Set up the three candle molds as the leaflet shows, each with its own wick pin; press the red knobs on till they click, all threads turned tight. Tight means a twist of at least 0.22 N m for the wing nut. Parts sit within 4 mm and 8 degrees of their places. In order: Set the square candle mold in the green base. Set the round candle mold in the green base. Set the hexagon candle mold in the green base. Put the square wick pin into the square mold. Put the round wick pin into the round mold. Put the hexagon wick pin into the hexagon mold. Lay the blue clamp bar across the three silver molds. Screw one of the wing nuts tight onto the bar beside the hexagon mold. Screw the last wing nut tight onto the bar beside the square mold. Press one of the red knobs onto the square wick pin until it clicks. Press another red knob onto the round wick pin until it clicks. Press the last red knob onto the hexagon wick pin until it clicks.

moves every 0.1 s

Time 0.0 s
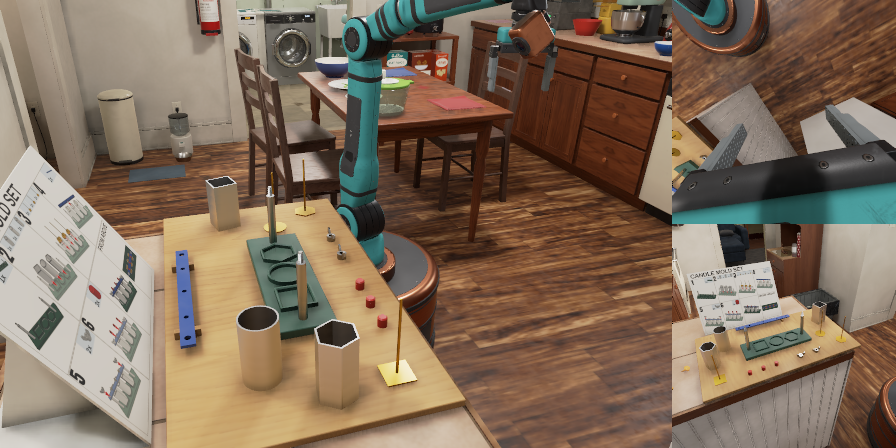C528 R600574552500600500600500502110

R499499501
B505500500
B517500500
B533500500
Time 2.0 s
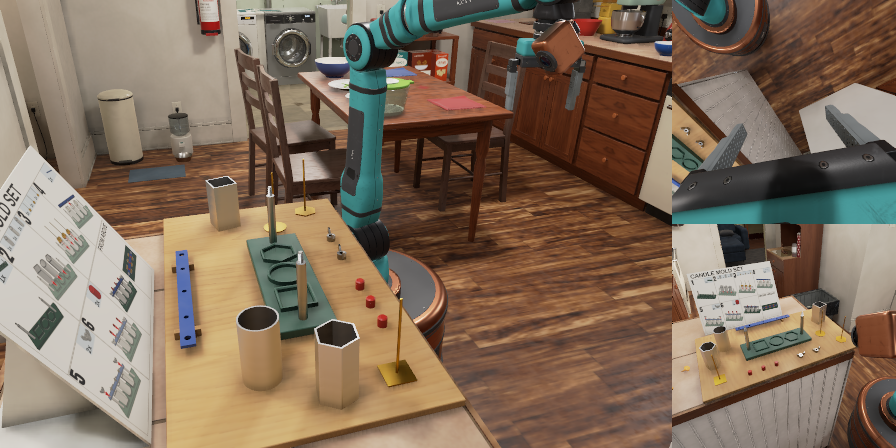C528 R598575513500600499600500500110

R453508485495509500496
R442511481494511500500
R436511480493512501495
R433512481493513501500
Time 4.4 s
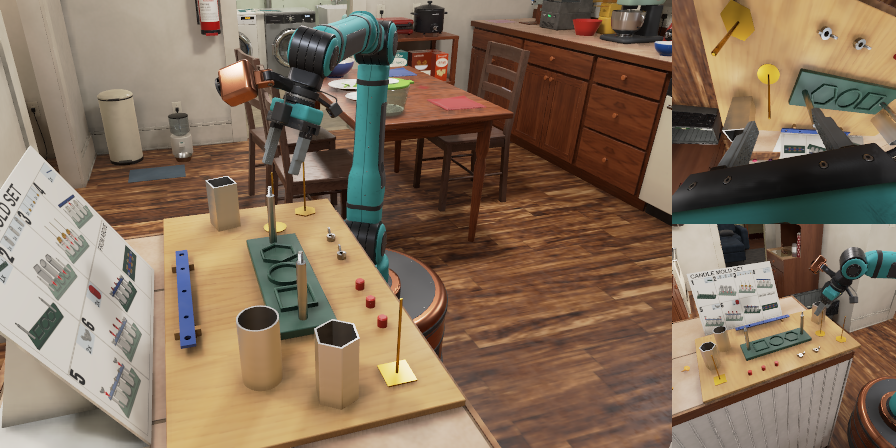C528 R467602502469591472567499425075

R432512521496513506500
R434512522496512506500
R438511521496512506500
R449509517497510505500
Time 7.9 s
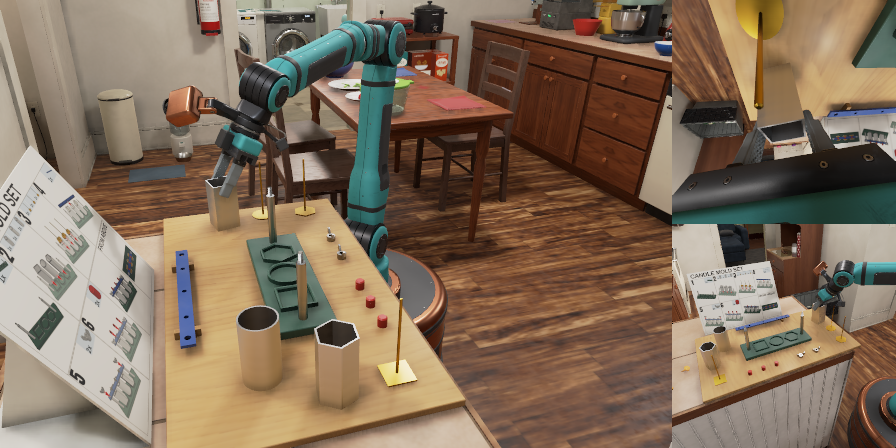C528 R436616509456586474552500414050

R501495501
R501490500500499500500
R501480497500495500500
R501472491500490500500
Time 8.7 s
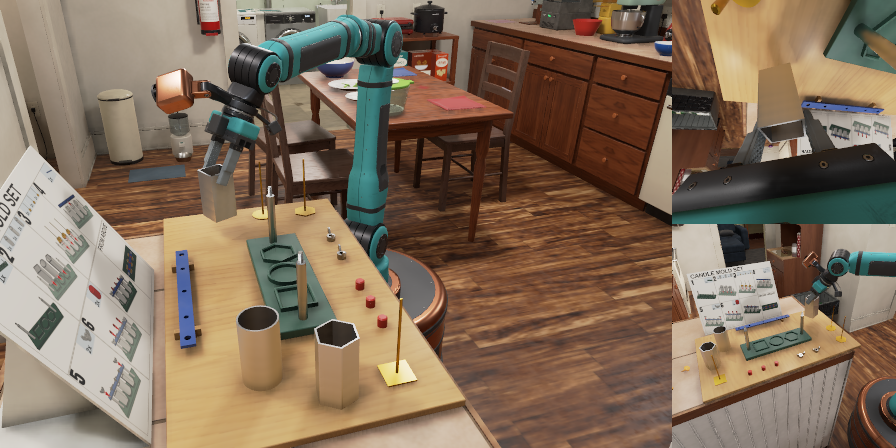C528 R437606496464586464571500429050

R510494437499476500500
R518495437499476500500
R526495439499476500500
R531496440499475500500
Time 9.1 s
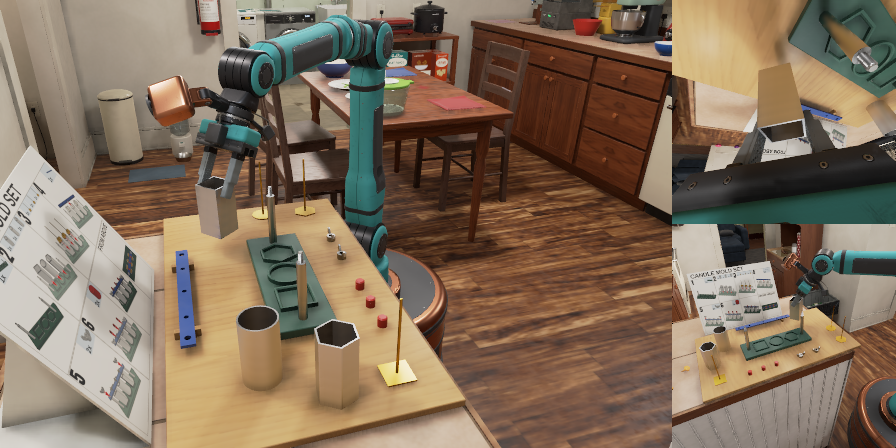C528 R442605475474586456587501451050

R534496440499475500500
R536496441499476499500
R536496441499476499500
R537496441499476499500
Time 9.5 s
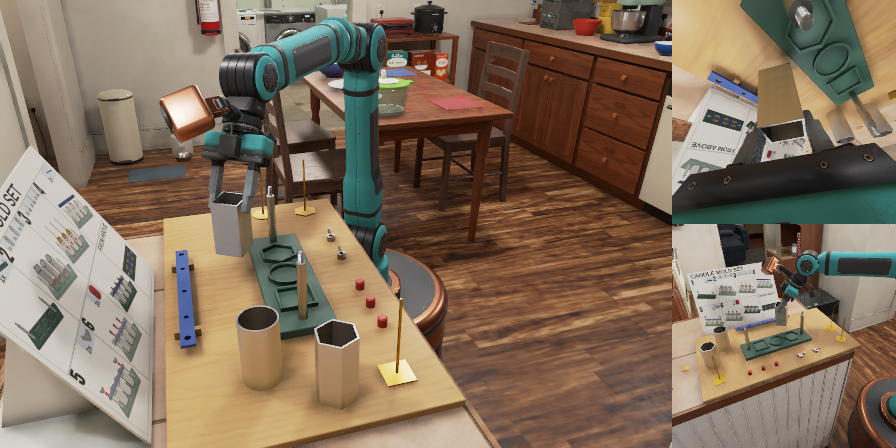C528 R453604456487586451597501476050

R539496445499476500500
R544496449499476500500
R550496455499476500500
R554497461500476499500
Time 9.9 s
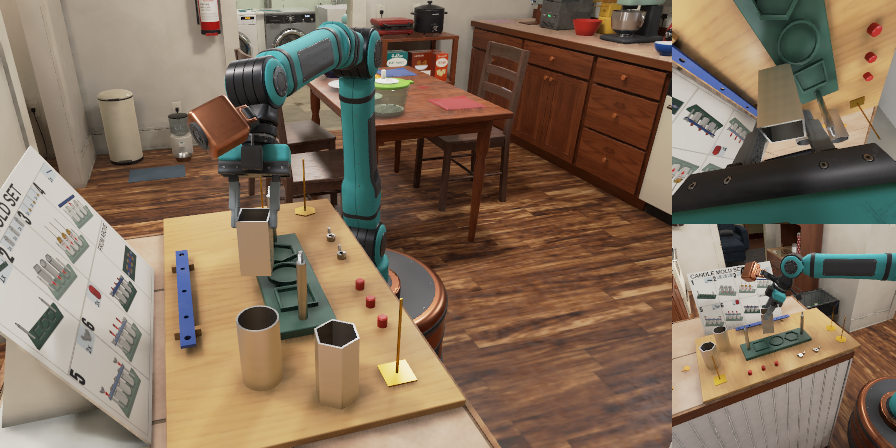C528 R467603439500586449600501503050

R551502468500477499500
R544508476500479499500
R531512485499484499500
R518512493499490499500
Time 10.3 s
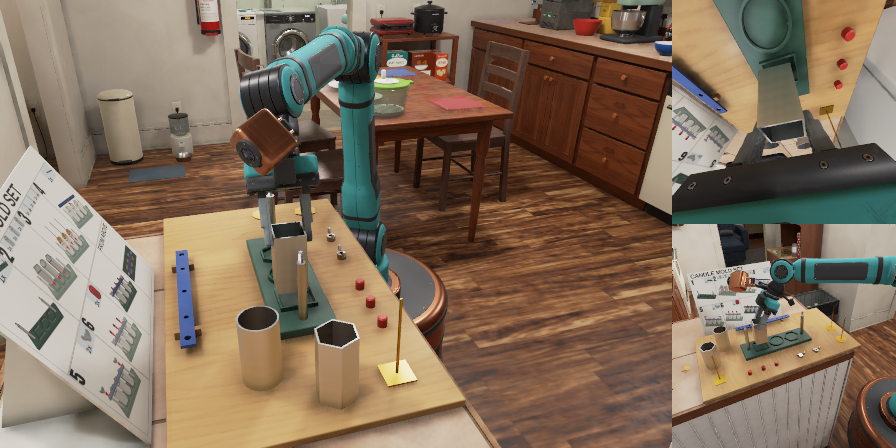C528 R480606431512586451597501525050

R508508498
R503503501500498500500
R501500501500499500500
hold
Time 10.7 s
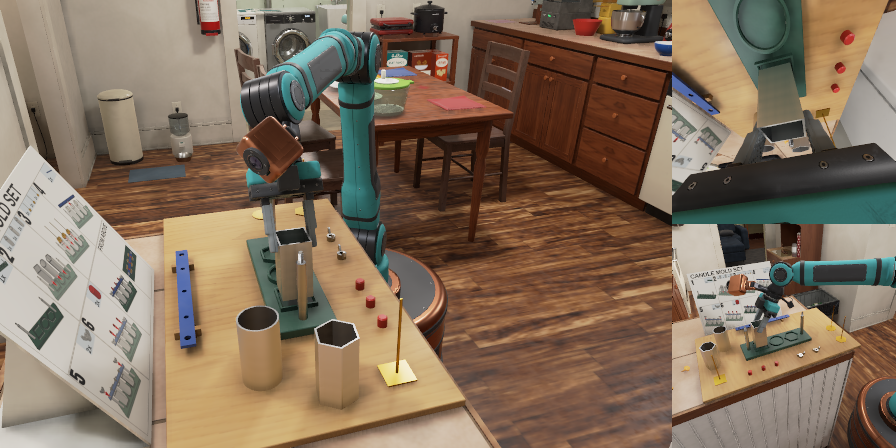C528 R482608431514586451596500528050

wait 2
R501499501
R502500501
R502502501
R502504501
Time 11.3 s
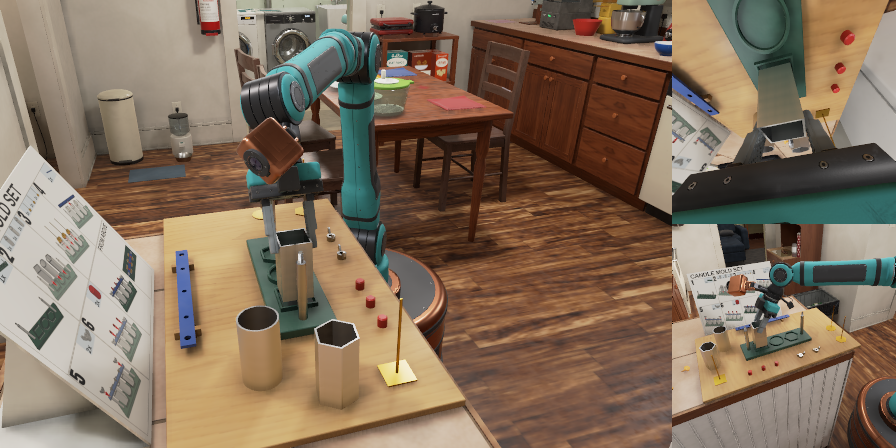C528 R482608431514586451596500528050

R501505501
R501506501
R501506501
R501505501
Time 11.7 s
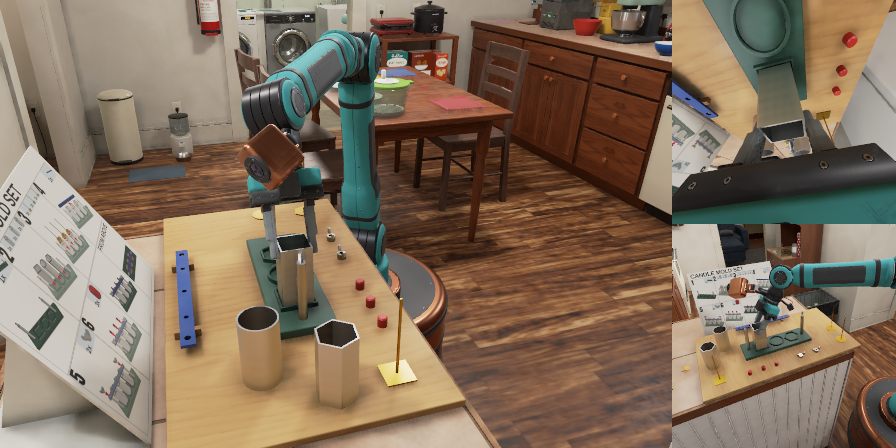C528 R482611431514586451596500528050

R501504501
hold
hold
hold
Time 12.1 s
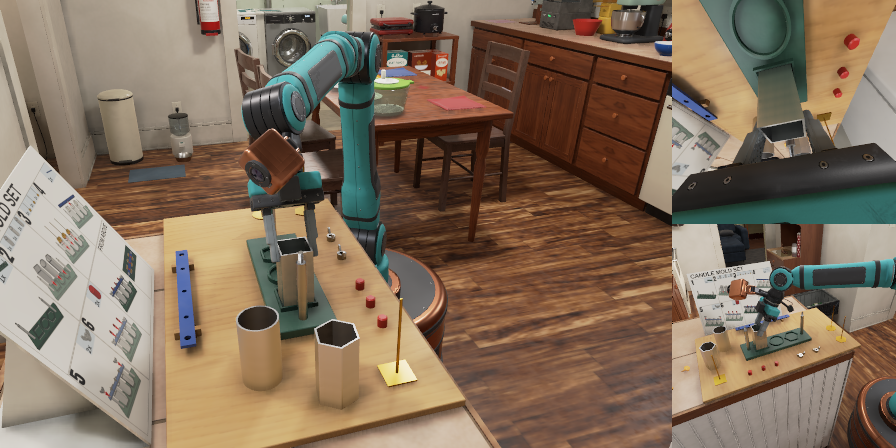C528 R482612431514586451596500528050

R501500501500500500512
hold
hold
hold
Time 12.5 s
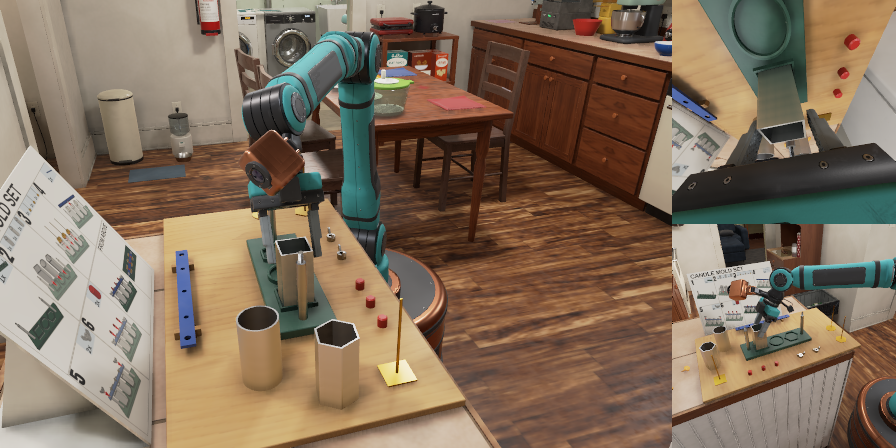C528 R482612431514586451596500528062

R500497502
R500493501
R500485501
R501474501
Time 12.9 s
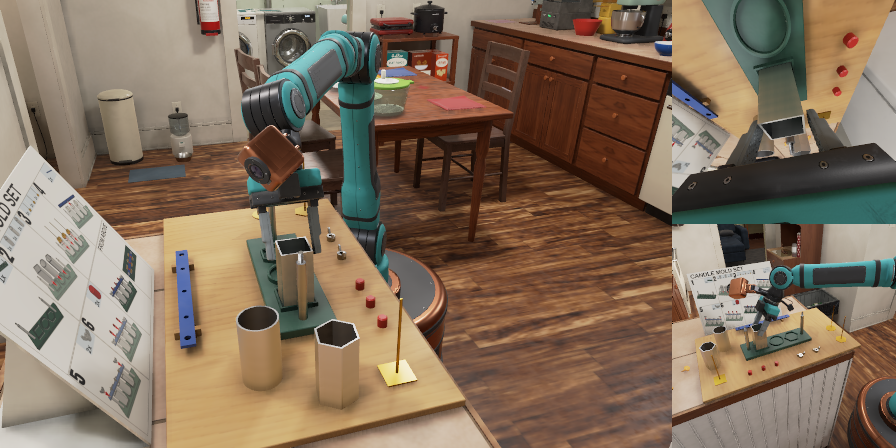C528 R482610431514586451596500528062

R500464498500502500505
R498459489499504500500
R494463476498506500510
R490474459498507500500
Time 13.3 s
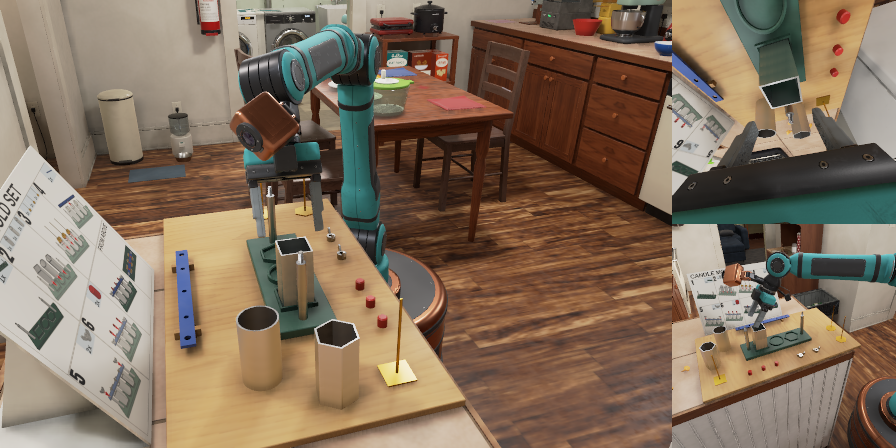C528 R481598426512585449597500523076

R486487447497508499503
R485502440497509499500
R484514440497509499500
R485524443497509500500
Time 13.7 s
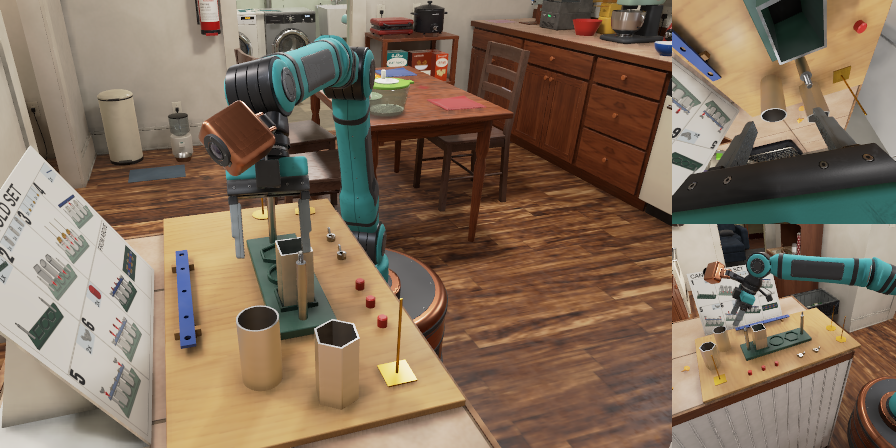C528 R476599407508584446599500514079

R487528449497508500500
R490525461497506500500
R494517474498504500500
R497508487
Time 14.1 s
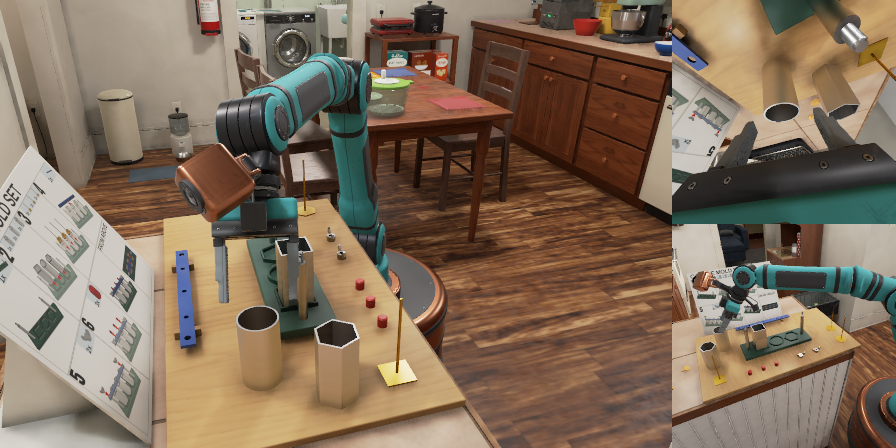C528 R472607394505583444600499507079

R499502495
hold
hold
hold
R501503499
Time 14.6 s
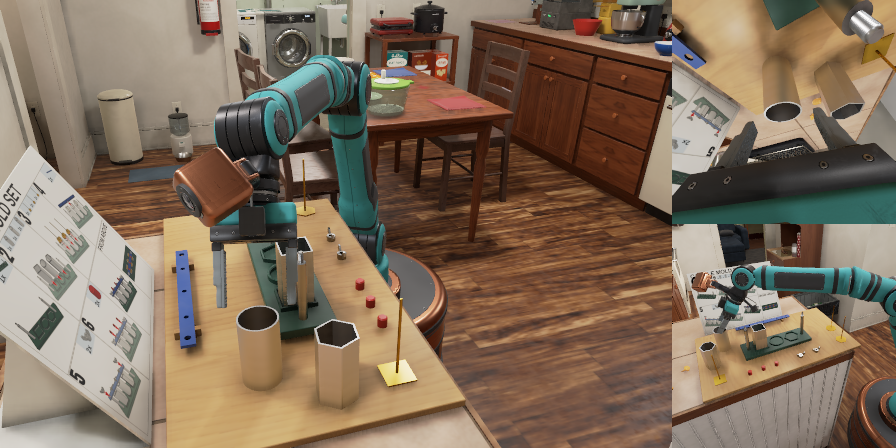C528 R472608394504583444600500507079

R502509497
R502516494
R502520493499501501500
R501519493
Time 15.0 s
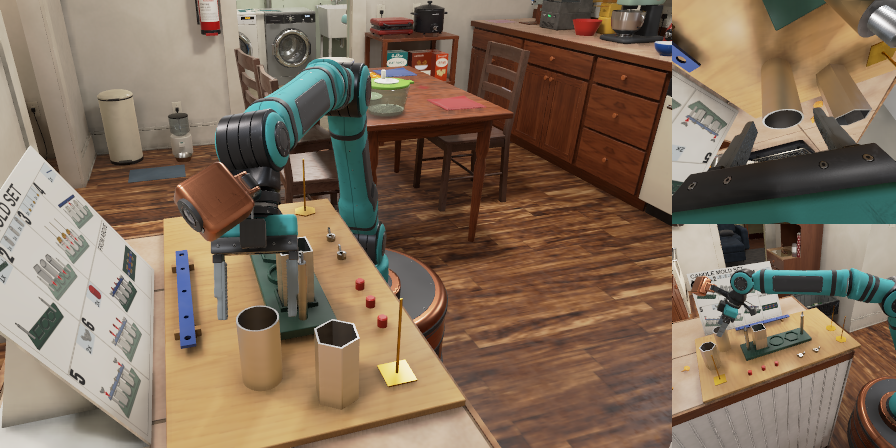C528 R472612392504583444600500507079

R501515495
R501509497500500500500
hold
hold
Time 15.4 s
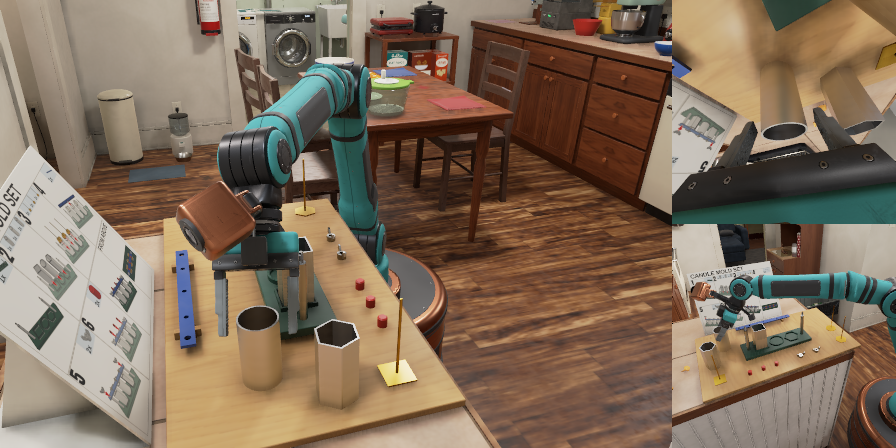C528 R472617390503582443600500506079

R501498501500500500471
hold
hold
hold
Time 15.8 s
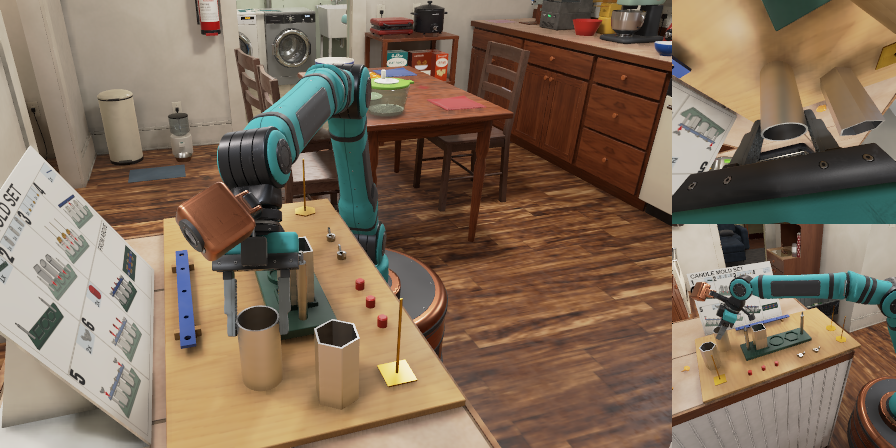C528 R472616390503582444600500506055

hold
R501499501500500500493
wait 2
R500495502
R499491505
R492482513500501500500
R486473523500502500500
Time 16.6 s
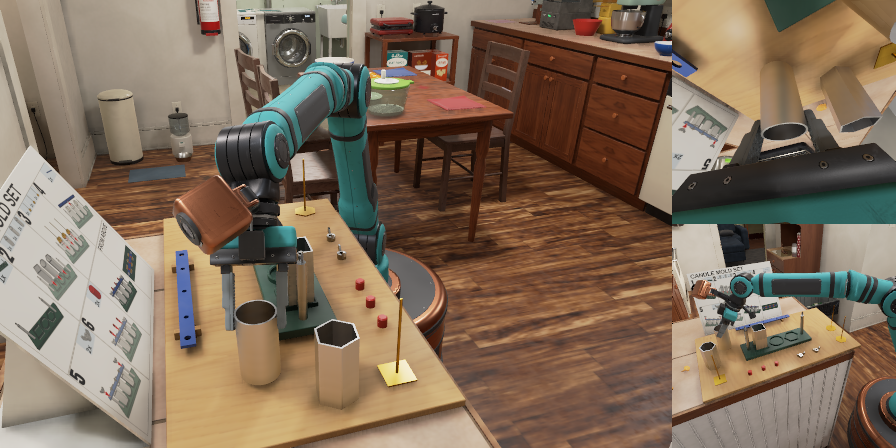C528 R471614392503583444600500506055

R478465536499504500500
R475461547500505500500
R480458554500506501500
R489456558500506501500
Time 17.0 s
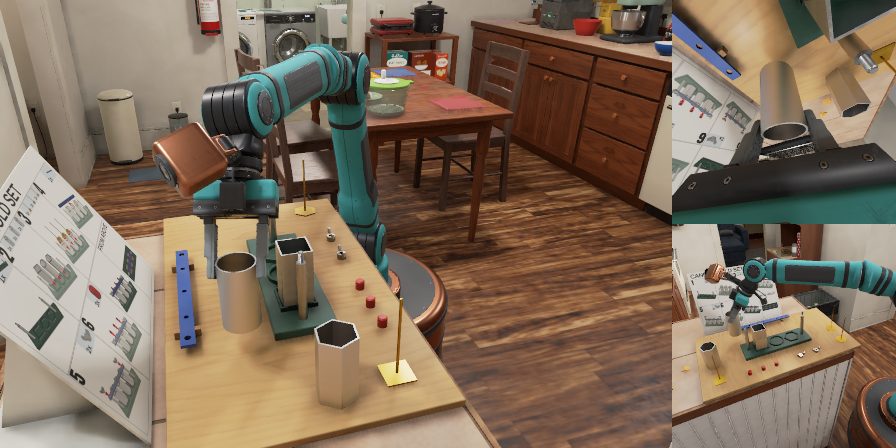C528 R464602406500582443600500500055

R498455559500506501500
R503454560500505500500
R506453560500505500500
R508453560500505500500
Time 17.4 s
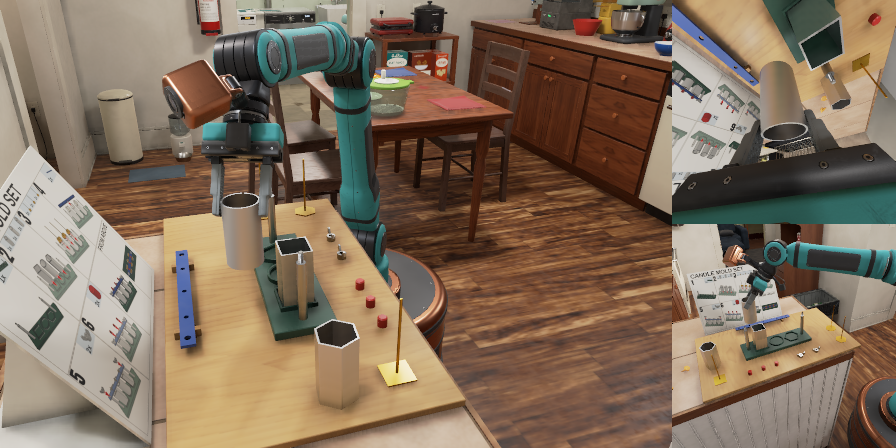C528 R464587425497582443600500494055

R515455558501506500500
R523458555501506500500
R530467548501506500500
R533479541500505501500
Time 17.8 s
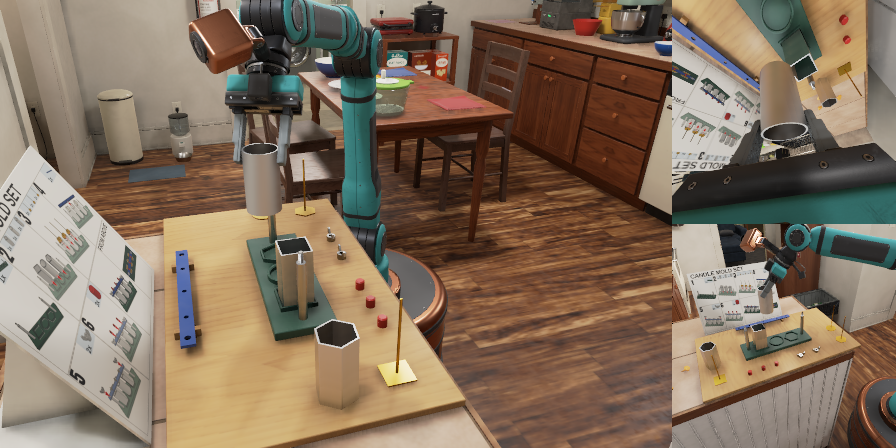C528 R471575443493582444599500488055

R527504529500505501500
R518530519500505500500
R508553509500506500500
R503565504500506500500
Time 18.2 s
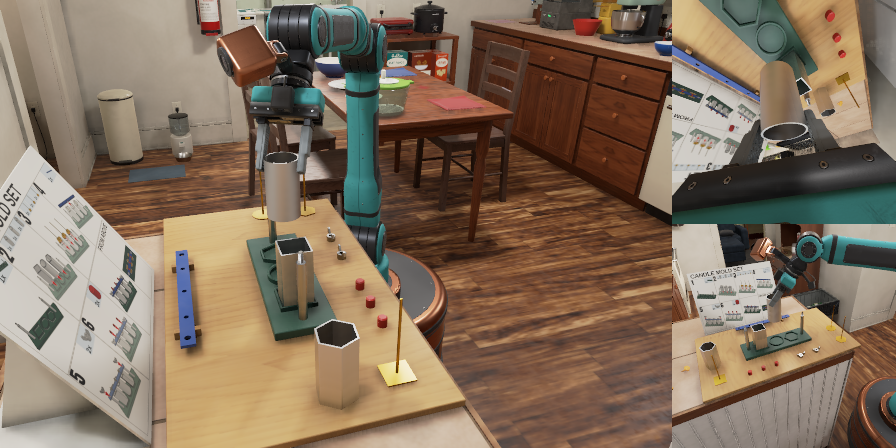C528 R476585448489582444598501481055

R500567503500505500500
R500564502500504500500
R500550502500503500500
R501534502500502500500
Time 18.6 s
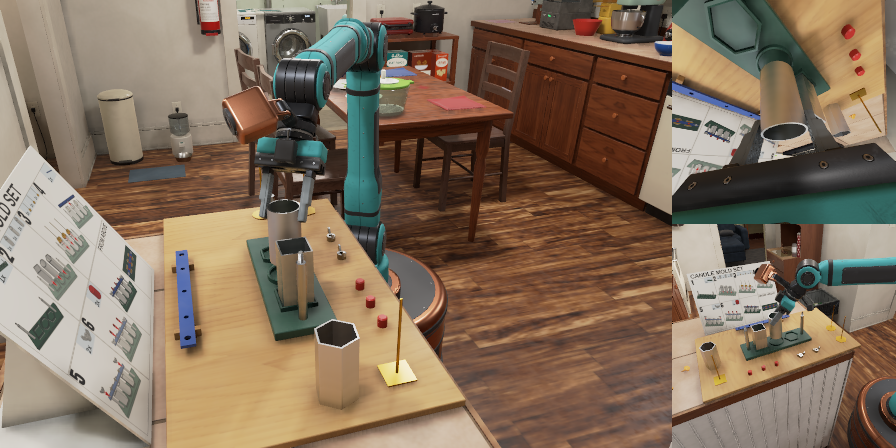C528 R476605448486582445597501477055

R501517502
hold
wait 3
R500499501
R500500501
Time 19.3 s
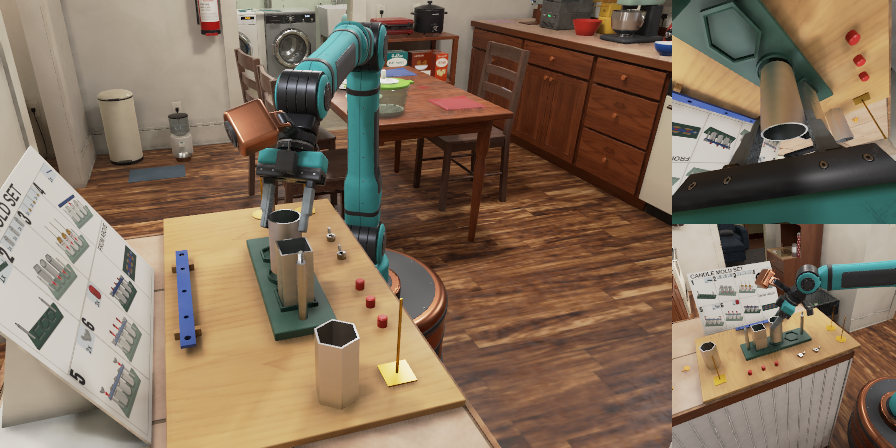C528 R476608449486582445597501476055

R499502501
R499504501
R500505501
R500506501
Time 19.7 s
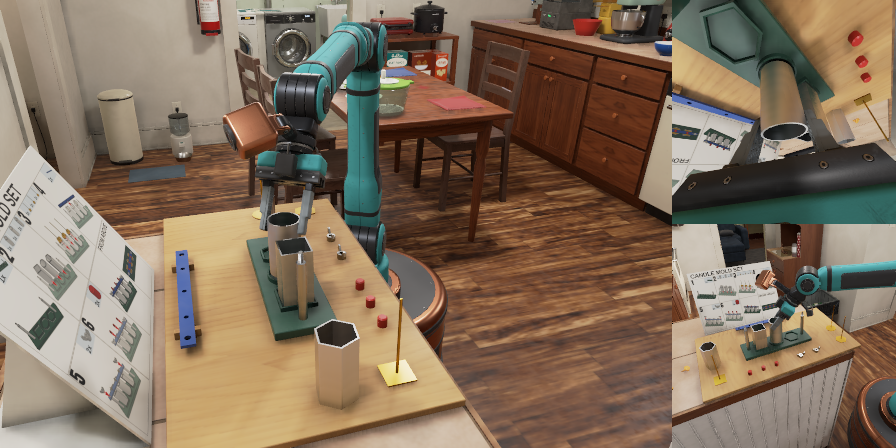C528 R475610449486582445597501476055

R501506501
R501506501
R501504501
hold
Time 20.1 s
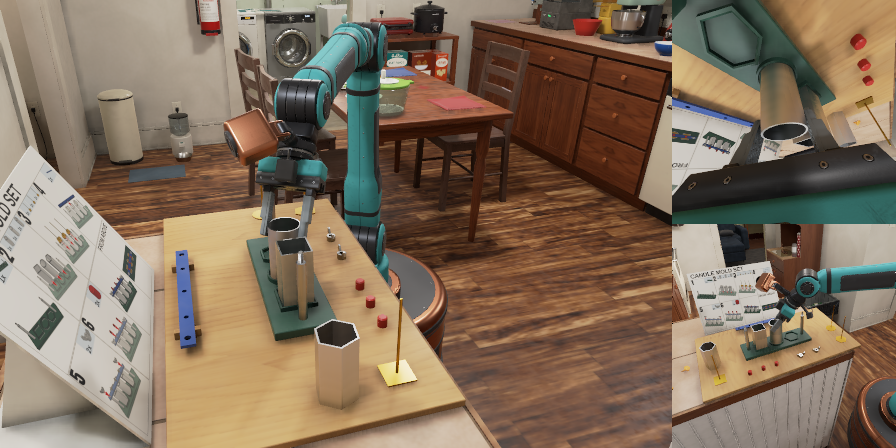C528 R476612449486582445597501476055

hold
R500500501500501500513
hold
hold
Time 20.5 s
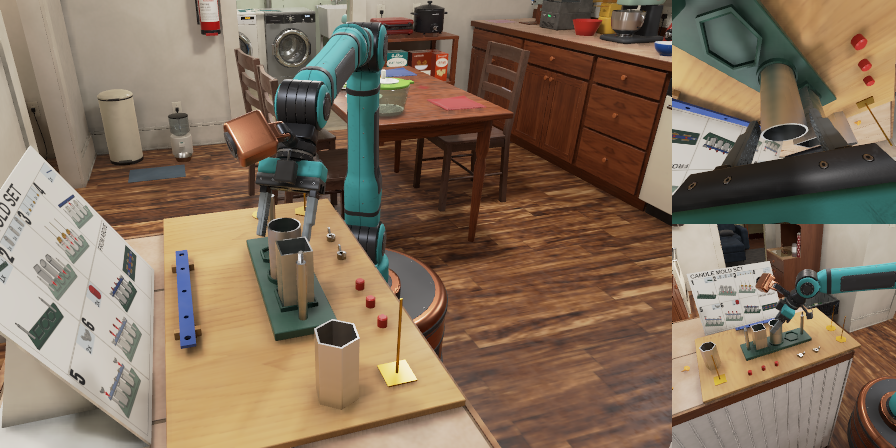C528 R475612449486582445597500476068

hold
hold
R501494501
R501488501
R501477501500499500500
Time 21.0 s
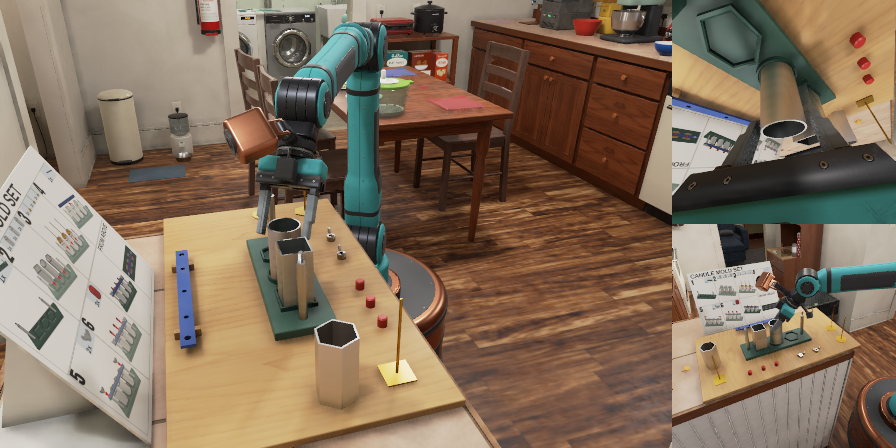C528 R476610449486582445597500476068

R501466499500497500500
R504463491500495500500
R508466479500492500504
R514480462500490500500
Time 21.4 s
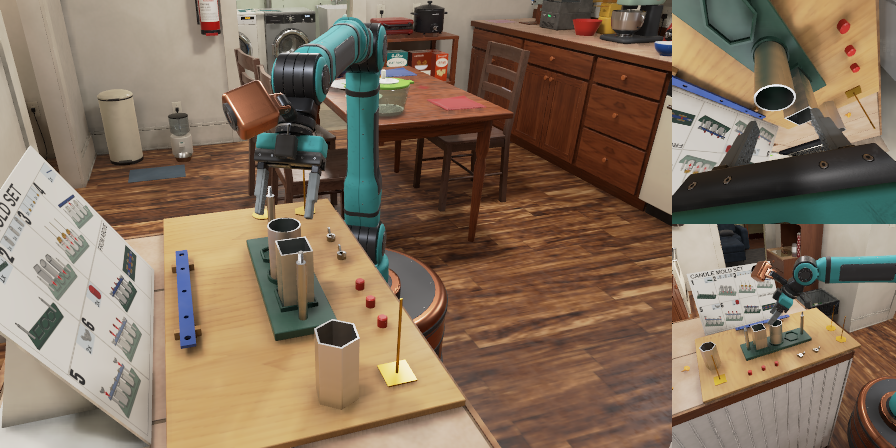C528 R477600445489582445598501481072

R518494448500489500500
R521504439500489500500
R522509435500488500503
R524510434500488499500
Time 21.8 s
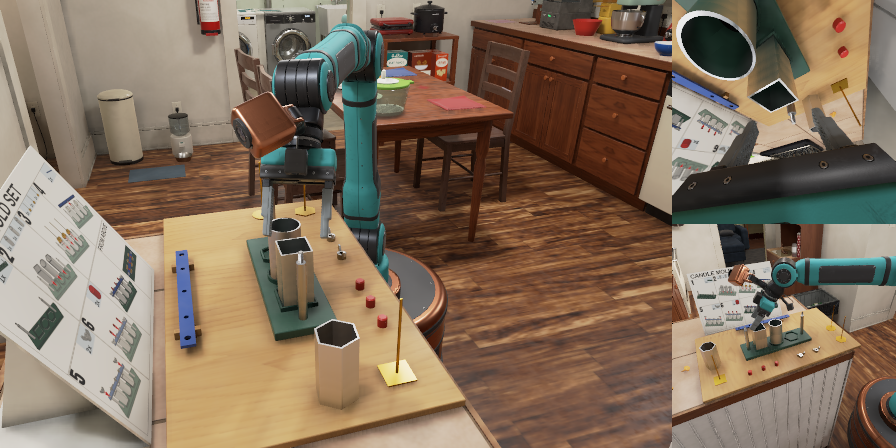C528 R484601425496583444600501494075

R524510433500488499500
R524510433500488499500
R523510433499488500500
R523510435499488500500
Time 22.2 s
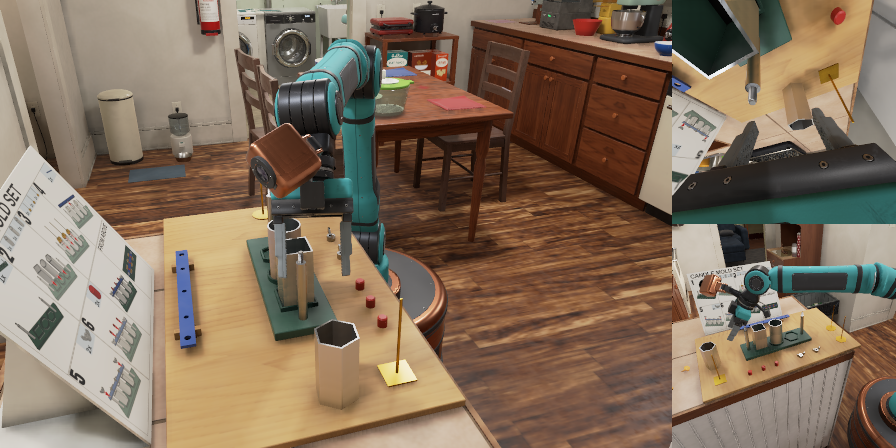C528 R491605403504583445600500508075

R521509439499489500500
R518507450499491499500
R514505464500493499500
R508502480
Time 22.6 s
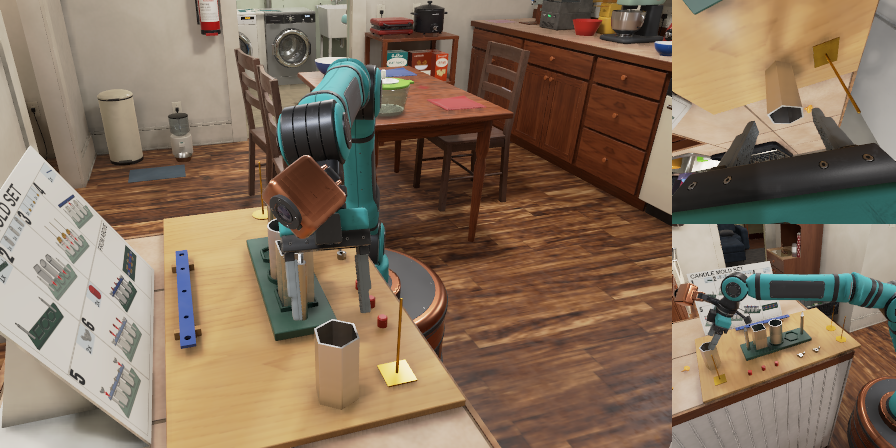C528 R497607387510583446598500518075

R504499491
hold
R501498500499500500500
hold
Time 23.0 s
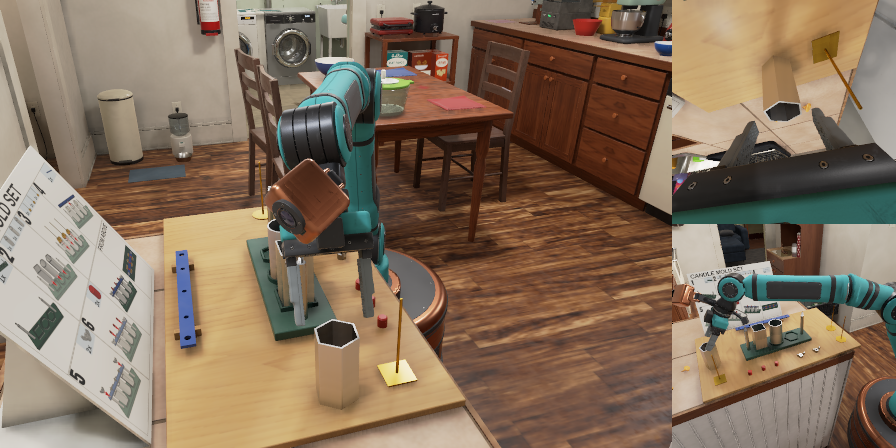C528 R498607385511583445598500519075

hold
hold
R501504500
R501509498500499500500
R502516495
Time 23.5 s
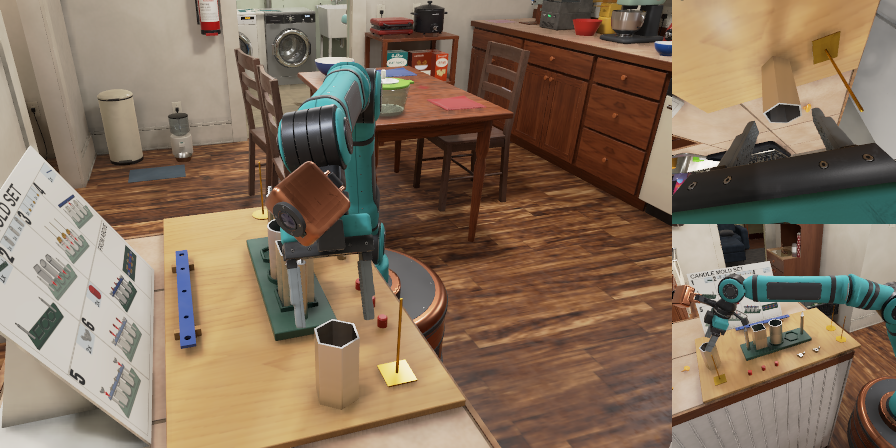C528 R498609385511583445598500519075

R502520493
R502519494
R502516496
R502509498
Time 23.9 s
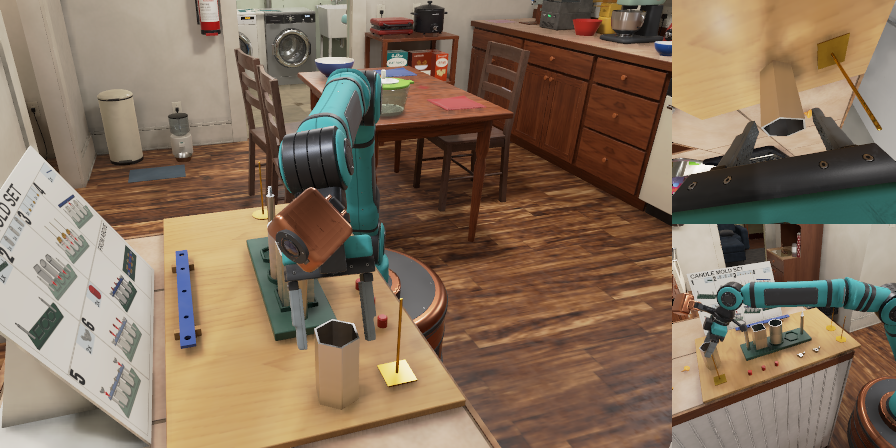C528 R498615383511583446598500520075

hold
R501500500
R500499501500500500471
hold
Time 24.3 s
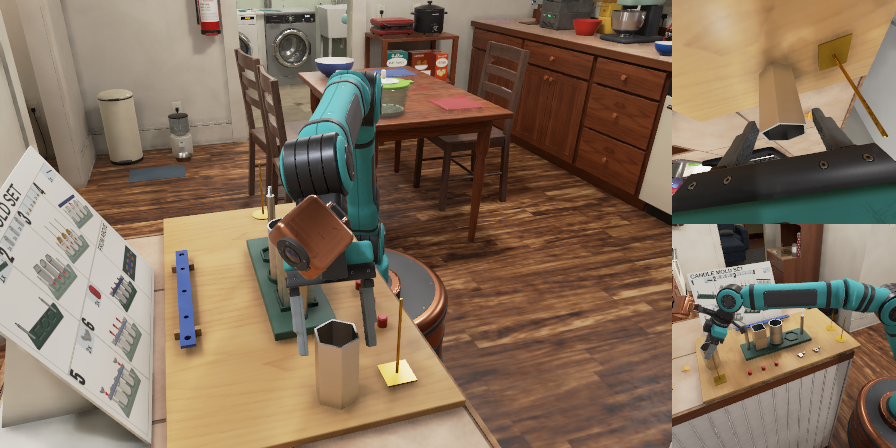C528 R498616382511583445598500520072

hold
hold
hold
R501498501500500500492
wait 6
R500494501
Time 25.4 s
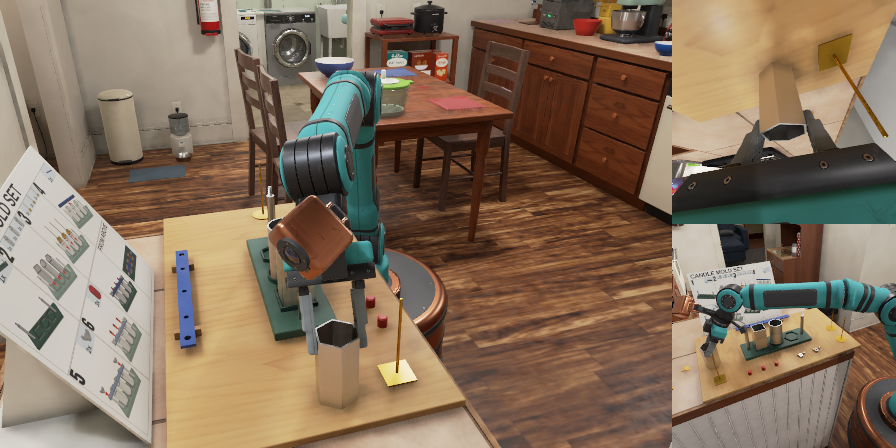C528 R498616382511583446598500520052

R499489502
R492479505
R483472509
R467468516499499500500
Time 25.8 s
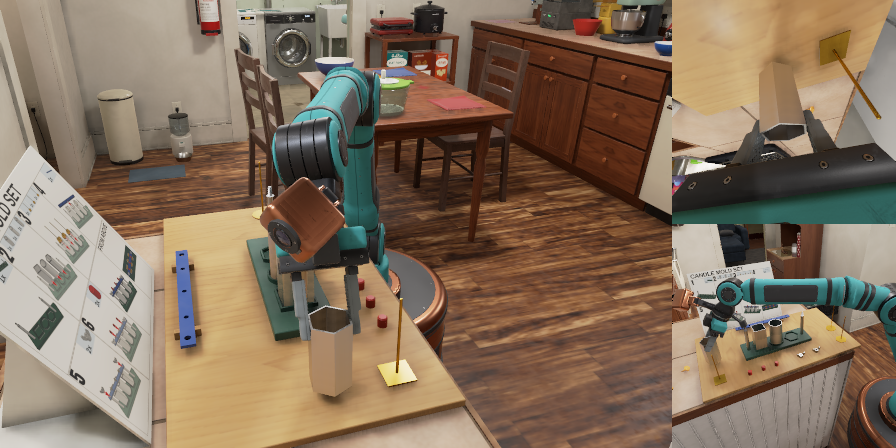C528 R495611384511583446598500520052

R453468522
R444470528
R441471532500499500500
R448471539
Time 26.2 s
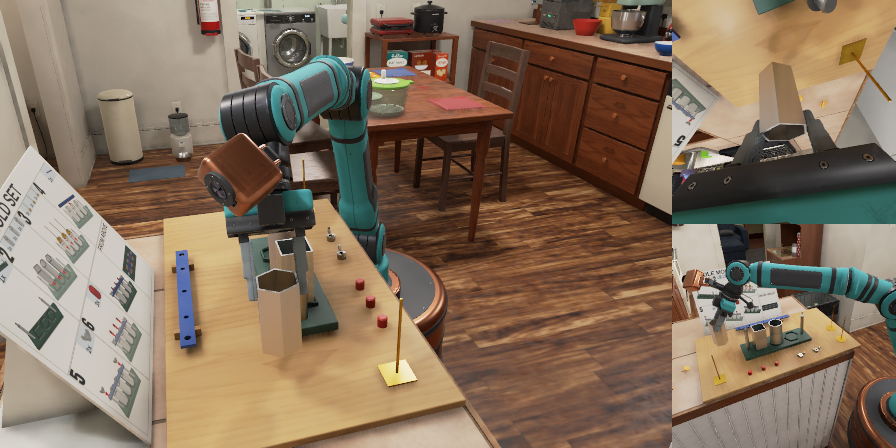C528 R477601392512583445598500521052

R457469546500499501500
R468466554500499501500
R476463560500499501500
R480464563
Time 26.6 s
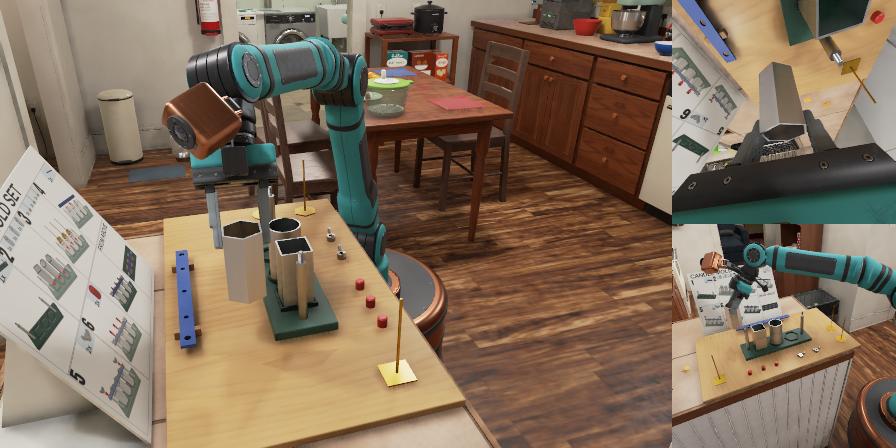C528 R466591409512583445598500522052

R481464564501499500500
R481464565501498500500
R482464565
R486464564
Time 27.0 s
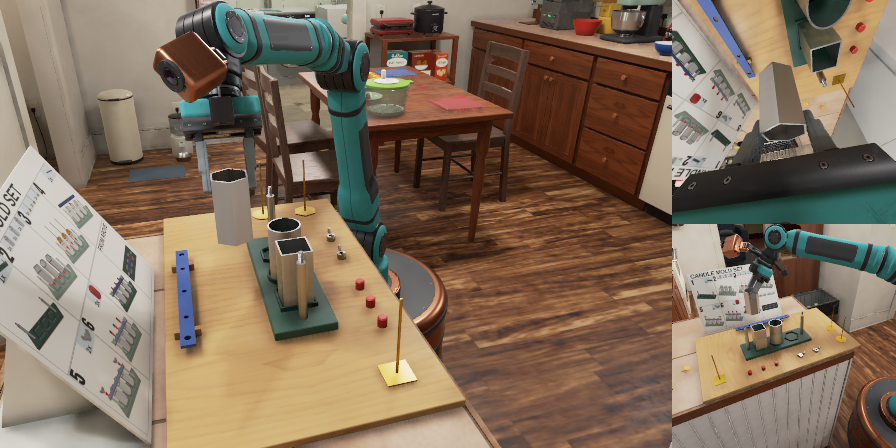C528 R459580430513583446597500524052

R493465564500499500500
R506468563
R519471563500499500500
R529473561
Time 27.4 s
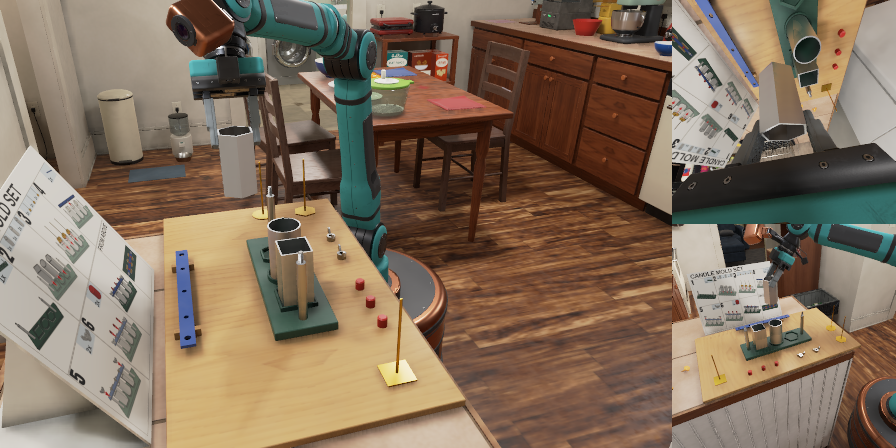C528 R461570450514583446597500525052

R533478559501499500500
R530493550501498500500
R524512539
R515536524
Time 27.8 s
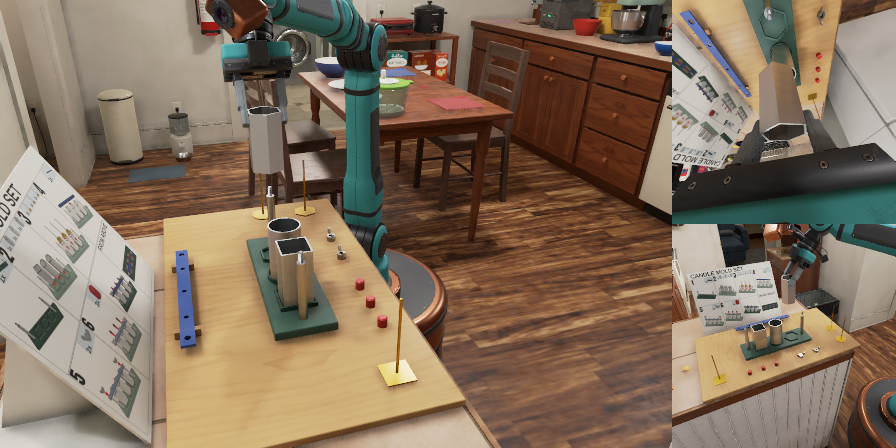C528 R470569465515583446597500526052

R508555513500499500500
R503567506
R502571503500499500500
R501569502500499500500
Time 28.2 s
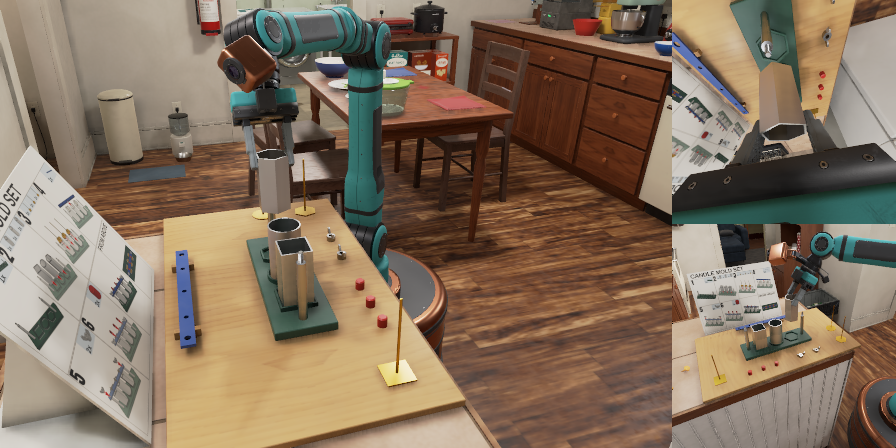C528 R471590467515583446596500527052

R501565502
R501550502
R501534502
R501517502
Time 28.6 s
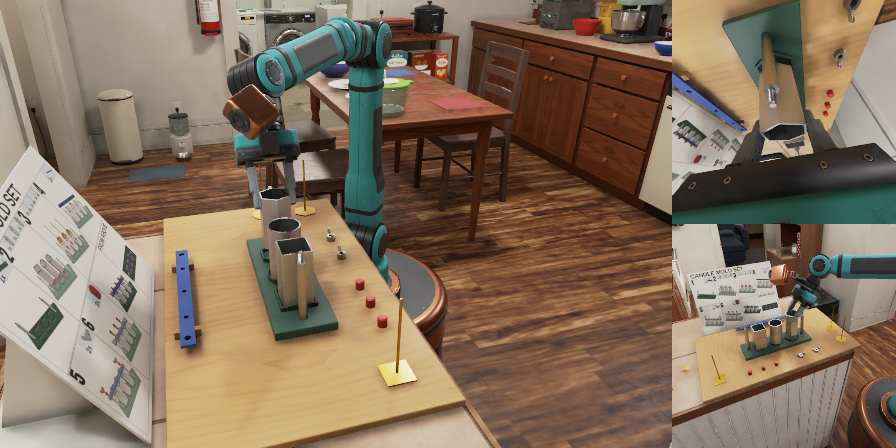C528 R471607467516583446596500528052

hold
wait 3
R500499500
R500500500
R501502499
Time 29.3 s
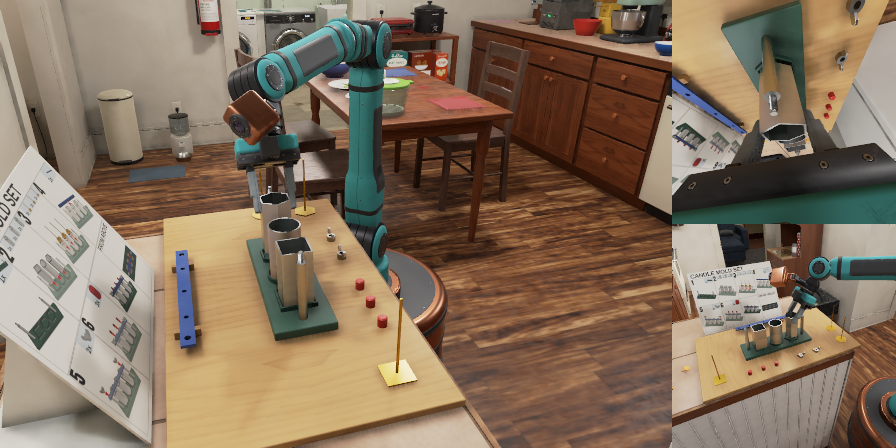C528 R471608467516583446596500528052

R501504500
R501505500
R501505501
R501506501
